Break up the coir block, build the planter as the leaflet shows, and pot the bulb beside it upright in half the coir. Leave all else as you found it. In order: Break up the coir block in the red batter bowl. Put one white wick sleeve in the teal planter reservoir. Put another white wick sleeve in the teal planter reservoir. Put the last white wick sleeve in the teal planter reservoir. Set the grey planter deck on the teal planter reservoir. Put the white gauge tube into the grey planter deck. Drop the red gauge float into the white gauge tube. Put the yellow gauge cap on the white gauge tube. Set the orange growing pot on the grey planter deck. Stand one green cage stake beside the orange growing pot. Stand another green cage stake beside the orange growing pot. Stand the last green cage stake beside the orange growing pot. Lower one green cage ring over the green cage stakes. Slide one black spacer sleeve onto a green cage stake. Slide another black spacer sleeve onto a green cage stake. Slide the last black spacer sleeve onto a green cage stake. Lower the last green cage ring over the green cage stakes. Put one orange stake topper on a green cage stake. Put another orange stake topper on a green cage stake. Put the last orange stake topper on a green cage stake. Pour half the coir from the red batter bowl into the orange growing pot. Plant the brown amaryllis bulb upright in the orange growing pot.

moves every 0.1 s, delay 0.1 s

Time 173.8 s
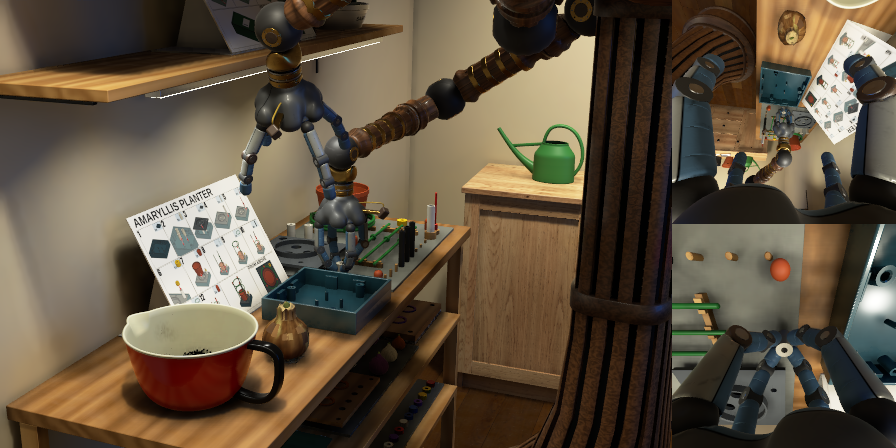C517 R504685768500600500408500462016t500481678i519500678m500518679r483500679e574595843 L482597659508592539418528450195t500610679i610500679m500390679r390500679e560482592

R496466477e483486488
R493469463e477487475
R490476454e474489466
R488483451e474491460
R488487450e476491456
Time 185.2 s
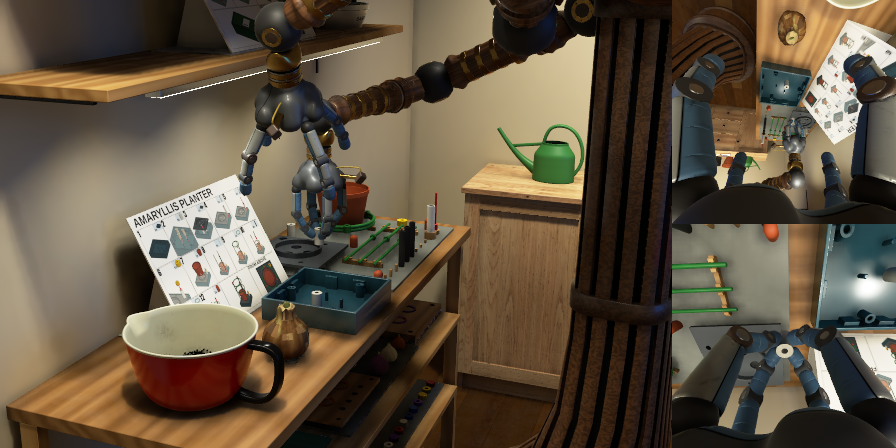C517 R491665768500600500406500465017t500482678i519500678m500519679r483500679e566584842 L482597659508592539418528450195t500610679i610500679m500390679r390500679e560483592

R507500450499499500500e485502467
R507503450e486503465
R507507450499499501500e487504462
R507510452e488504461
R506515461500499501500
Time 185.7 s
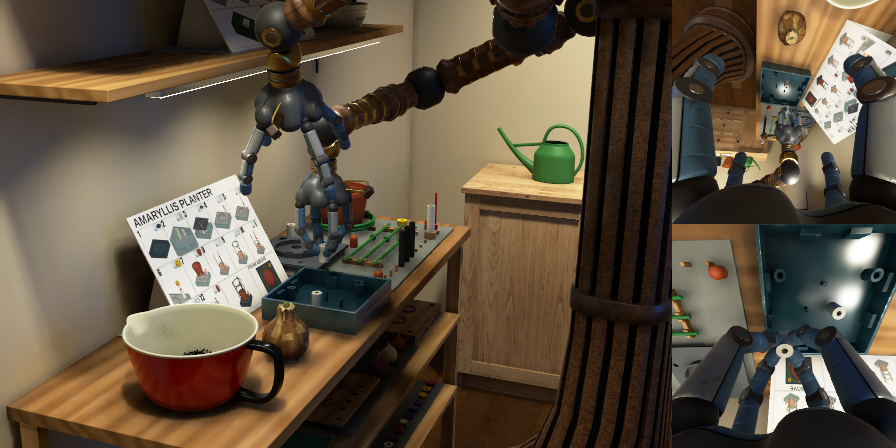C517 R494667740500600500407500463017t500482678i519500678m500519679r483500679e558585824 L482597659508592539418528450195t500610679i610500679m500390679r390500679e560482592

R505518471
R503512486
R502503497
hold
hold
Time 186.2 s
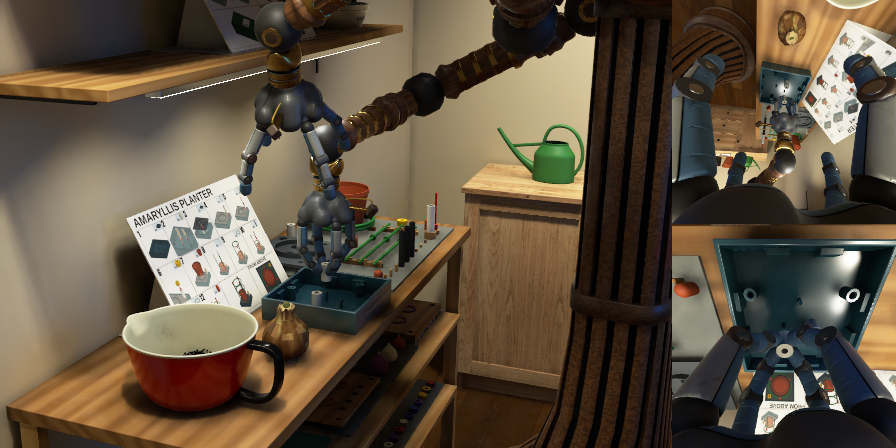C517 R495673729500600500407500462017t500482678i519500678m500519679r483500679e557588813 L482598659508592539418528450195t500610679i610500679m500390679r390500679e560482592

hold
hold
hold
hold
R502499500
hold
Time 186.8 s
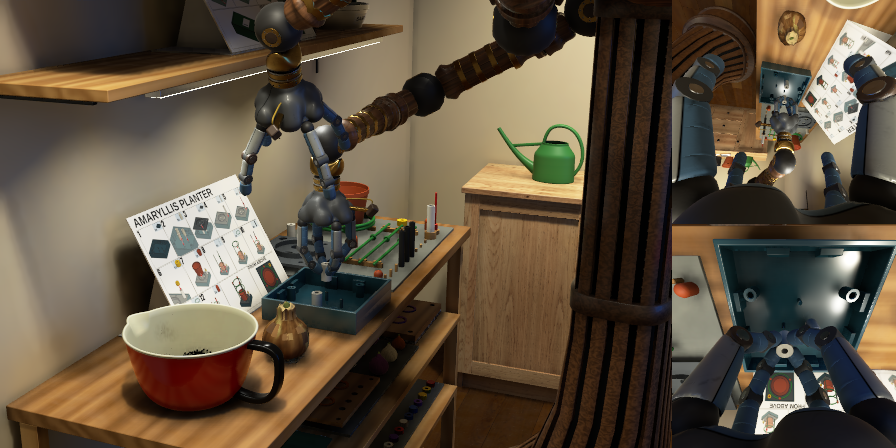C517 R495673729499600500408499462017t500482678i519500678m500519679r483500679e557588813 L482597659508592539418528450195t500610679i610500679m500390679r390500679e560482592

hold
hold
R501506501500500499500
R502514501500500498500
R502514501500500498500
R502510501
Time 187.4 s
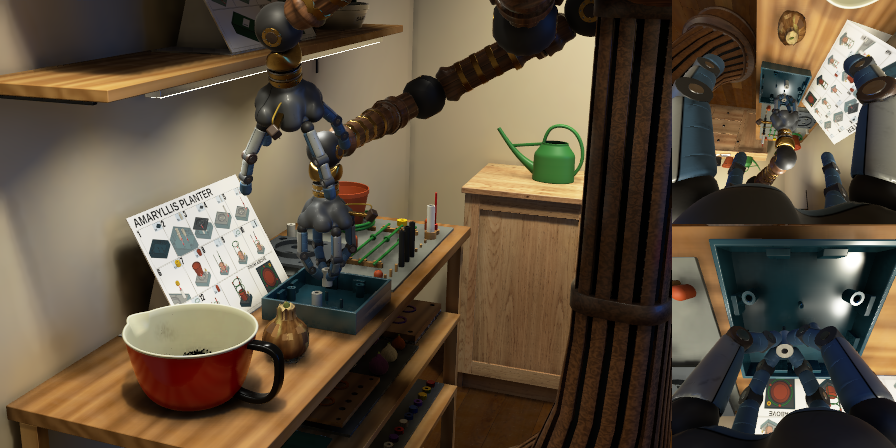C517 R496677729502600500408502462017t500482678i519500678m500519679r483500679e557589812 L482597659508592539418528450195t500610679i610500679m500390679r390500679e560482592

R501507501
R502506501
R502507500
R502509500
R502511500
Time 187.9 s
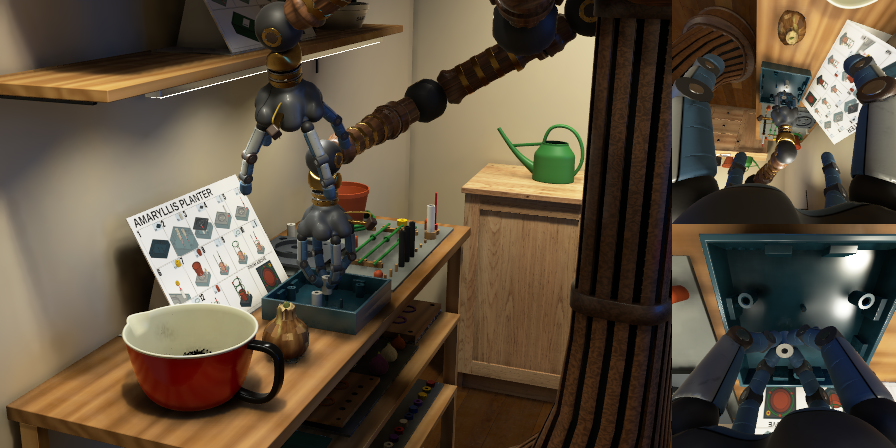C517 R495681730502600500407502462017t500482678i519500678m500519678r483500679e558591810 L482597659508592539418528450195t500610679i610500679m500390679r390500679e560482592

R502511500
R502506500
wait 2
Rt500514492i479500488m500478487r521500487
Rt500505497i493500496m500492496r508500496
Rt500499500i501500500m500501500r499500500
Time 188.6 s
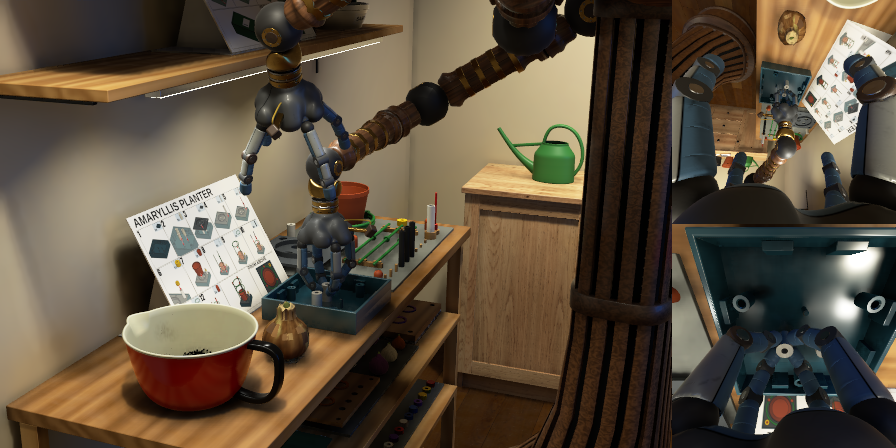C517 R495685730502600500408502462017t500482678i519500678m500519679r482500679e559593809 L482597659508592539418528450195t500610679i610500679m500390679r390500679e560482592

Rt500499500i501500500m500501500
Rt500498500i502500500m500501500r499500500
Rt500498499i502500499m500502499r499500499
Rt500494499i505500499m500505499r493500499
Rt500493500i506500500m500508499r491500499
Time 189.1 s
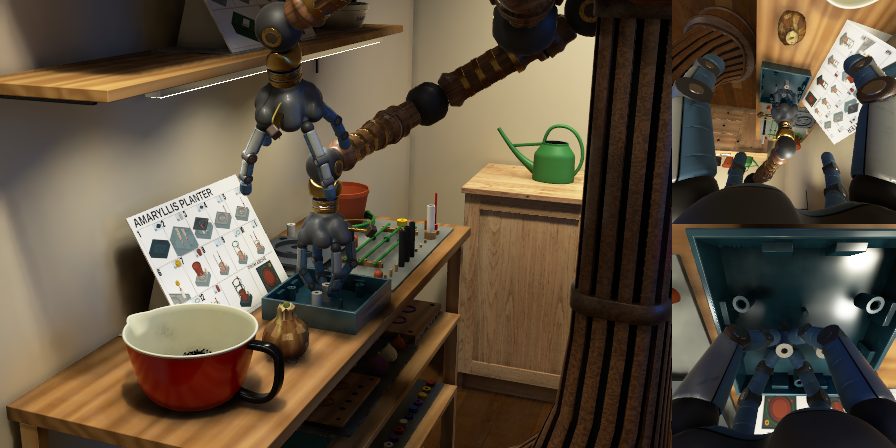C517 R495685730502600500408502462023t500479678i522500678m500522679r479500679e559593809 L482597659508592539418528450195t500610679i610500679m500390679r390500679e560482592

Rm500506500
Rm500503501r496500501
R501497501t500496501i504500501m500503501r497500501
R501484503r497500500e495490503
R500470508i503500500r498500500
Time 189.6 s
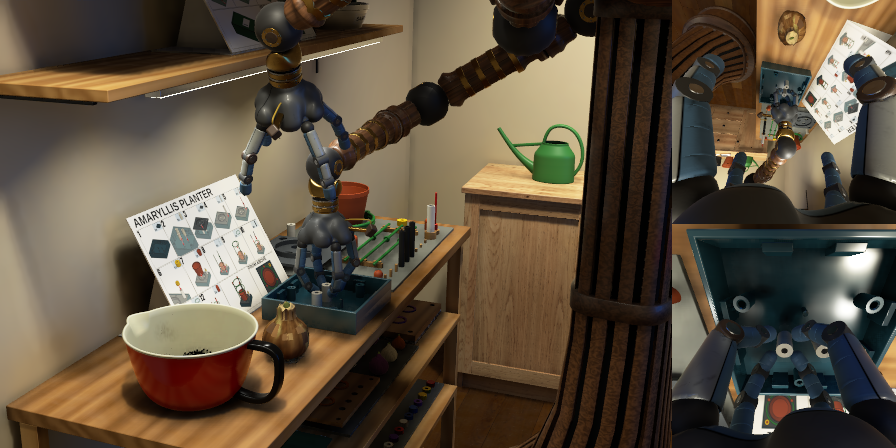C517 R495685730502600500408502462037t500472679i528500679m500529679r471500679e559593809 L482597659508592539418528450195t500610679i610500679m500390679r390500679e560482592

R496468523500500501500t500499500
R493475540500500501500m500501500
R490480550501500501500
R489485552501500501500e505490532
R490489552501500501500e506490531
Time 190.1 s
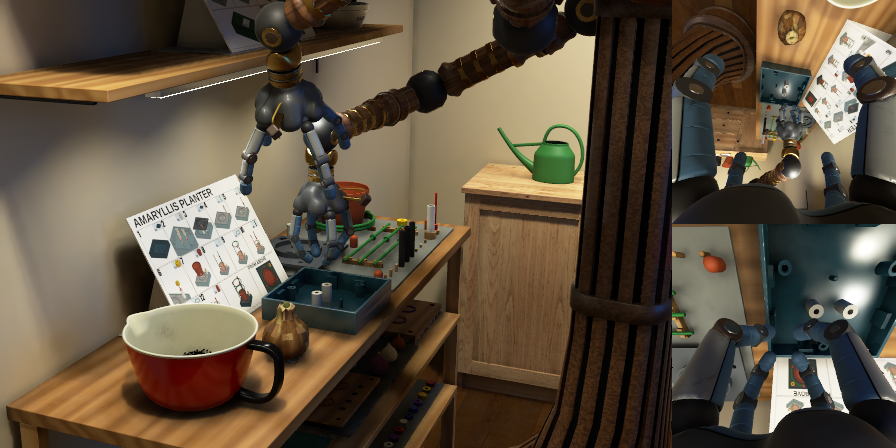C517 R492671745500600501407500462042t500469679i531500679m500531679r469500679e560588824 L482597659508592539418528450195t500610679i610500679m500390679r390500679e560482592

R489492553501500502500e509492530
R489494553e510494527
R489494553501500502500e510494525
R489494553501500502500e510493524
R489494553501500502500e510493522
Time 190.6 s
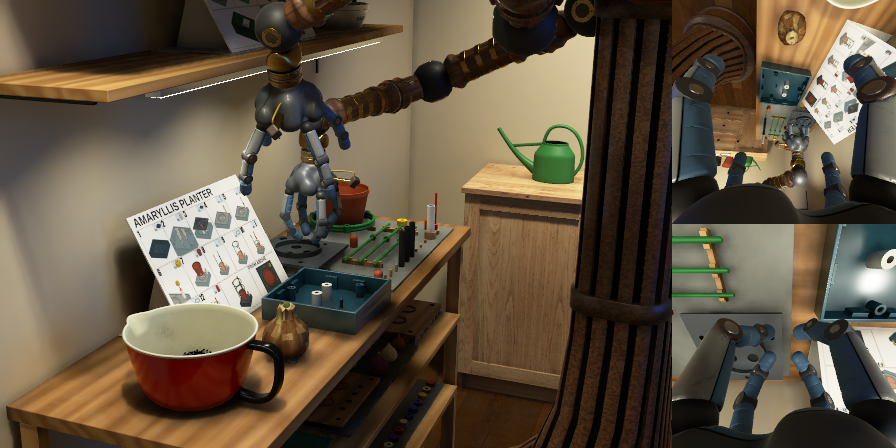C517 R485667774497600502408497462042t500469679i531500679m500531679r469500679e566584842 L482597659508592539418528450195t500610679i610500679m500390679r390500679e560483592

R489494554501500502500e510493521
R489493554501500502500e509492519
R489494553501500502500e509492517
R489494553501500502500e509493516
R490496553501500502500e508494514
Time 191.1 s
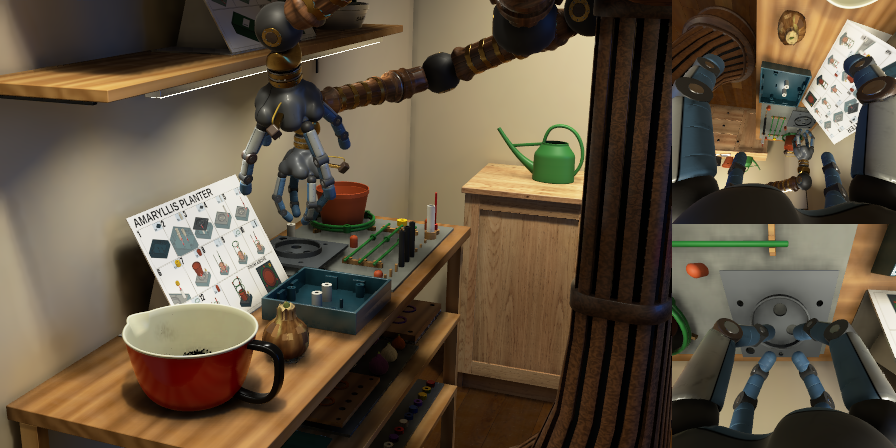C517 R478664804493600503408495461042t500469679i531500679m500531679r469500679e572580855 L482597659508592539418528450195t500610679i610500679m500390679r390500679e560482592

R491499553501500502500e507495512
R491503553501500502500e507496509
R491507553501500502500e506498507
R491510552501500503500e504500504
R492513550e503502501
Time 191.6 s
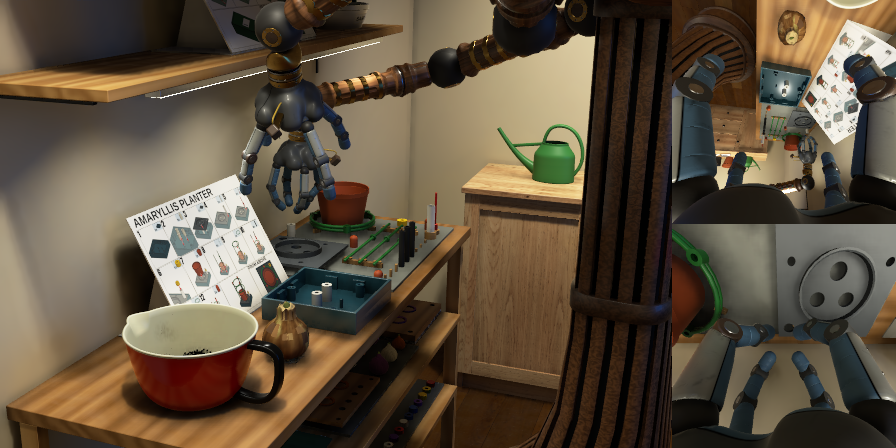C517 R471666837490599504408492461042t500469679i531500679m500531679r469500679e577577862 L482598659508592539418528450195t500610679i610500679m500390679r390500679e560483592

R495518539501500502500e500505497
R498523525e498508493
R499515511
R501505503
hold
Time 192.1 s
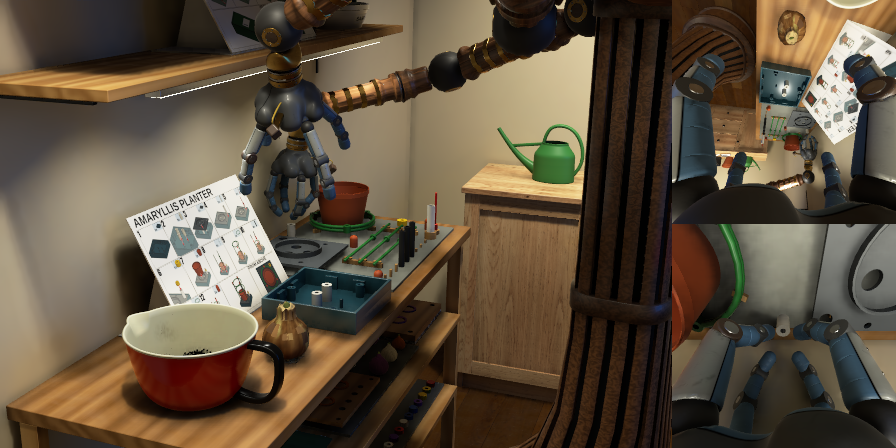C517 R468675852488599504408490461042t500469679i531500679m500531679r469500679e578580861 L482597659508592539418528450195t500610679i610500679m500390679r390500679e560483592

hold
R502508499
R503518500
R503521500501500501500
R502517500
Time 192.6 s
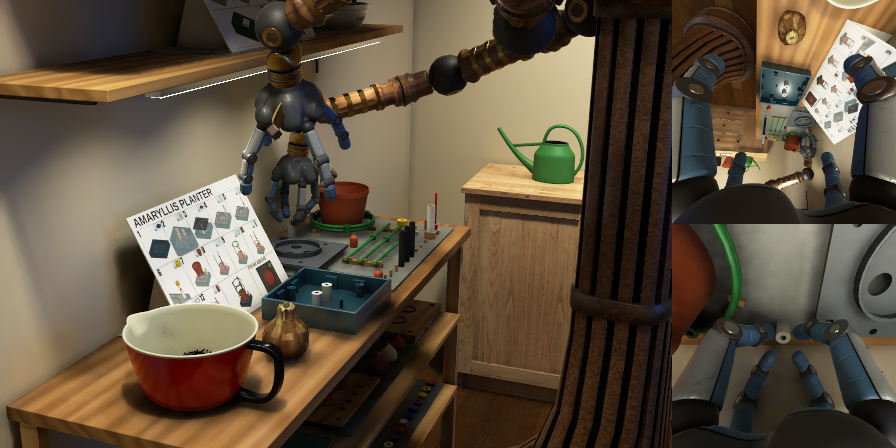C517 R469680852488599505408490461042t500469679i531500679m500531679r469500679e578582860 L482597659508592539418528450195t500610679i610500679m500390679r390500679e560483592

R503513499
R502509500
R502505500
hold
hold
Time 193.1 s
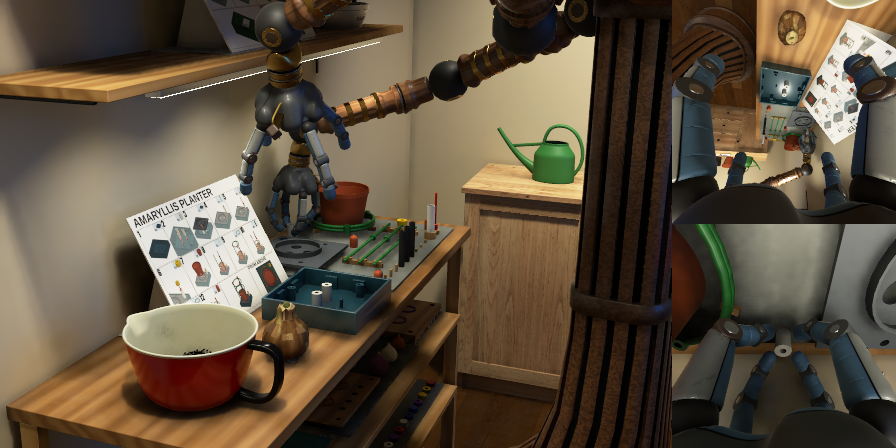C517 R469686852487599506409490461042t500469679i531500679m500531679r469500679e578585858 L482597659508592539418528450195t500610679i610500679m500390679r390500679e560483592

Rt500503500i498500500m500497500r503500500
Rt500505500i496500500m500495500r505500500
Rt500505500i496500500m500495500r505500500
Rt500505500i495500500m500494500r505500500
Rt500505500i495500500m500494500r505500500
Rt500505500i495500500m500494500r505500500
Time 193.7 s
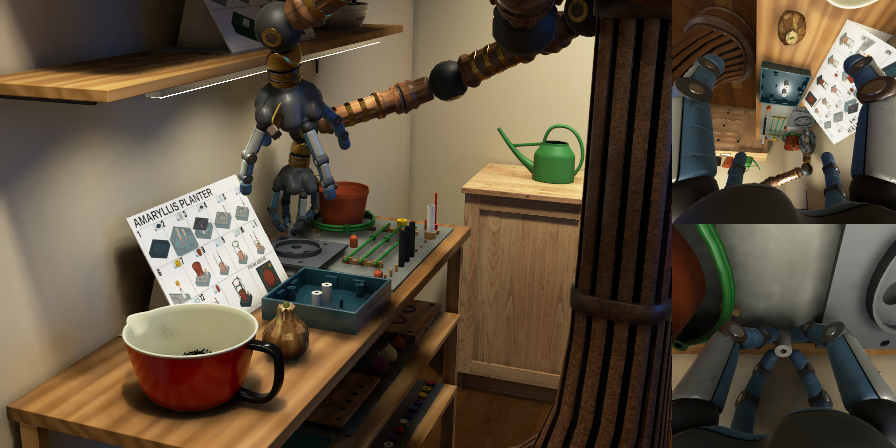C517 R469686852487599506409490461030t500475679i526500679m500525679r475500679e578585858 L482597659508592539418528450195t500610679i610500679m500390679r390500679e560483592

Rt500505500i495500500m500494500r505500500
Rt500505500i495500500m500494500r506500500
Rt500501500i495500500m500499499r506500500
R501499500t500500499i495500500r501500499
Rt500506497i494500497m500490496r508500496
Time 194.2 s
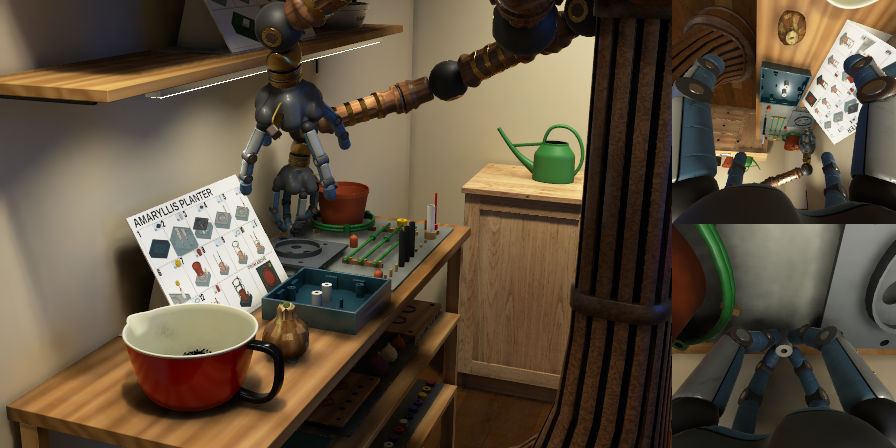C517 R469686852487599506409490461021t500480680i521500679m500520680r480500680e578585858 L482597659508592539418528450195t500610679i610500679m500390679r390500679e560483592

Rt500514493i484500490m500479490r519500489
Rt500520489i476500483m500472483r527500483
Rt500516492i480500488m500477487r522501487
Rt500515492i481499489
hold
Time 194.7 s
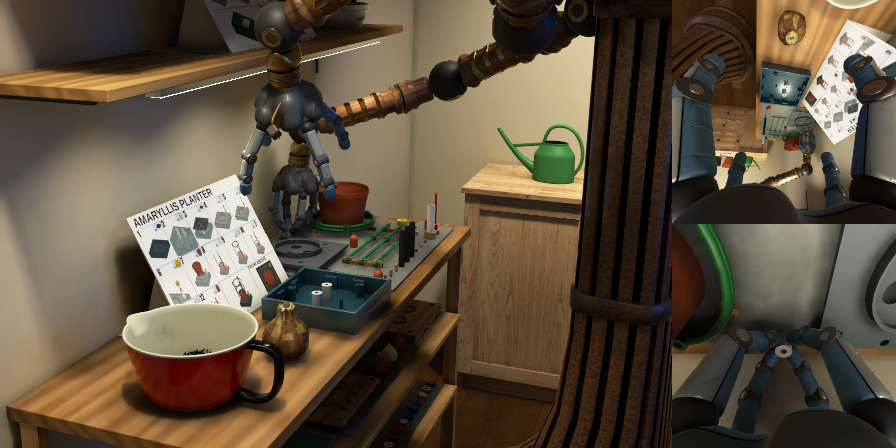C517 R469686852487599506409490461017t500481679i518501678m499518679r481499679e578585858 L482597659508592539418528450195t500610679i610500679m500390679r390500679e560483592

R502497500i482499489
R503485495
R505473488e501488509
R509472473t500516491i480498488m501477486r523502486e501489509
R512476459t500518489i478498486m501474484r526502484
